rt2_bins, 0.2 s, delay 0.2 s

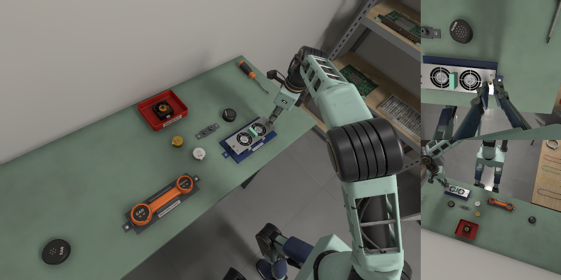R 485 -274 56, 0 1 -100, 24 -97 -1, 14. Base. Camera 366 335 722, 27 -47 -84, -71 -68 15

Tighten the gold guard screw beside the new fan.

0 127 129 128 129 128 57 255 128 128 128
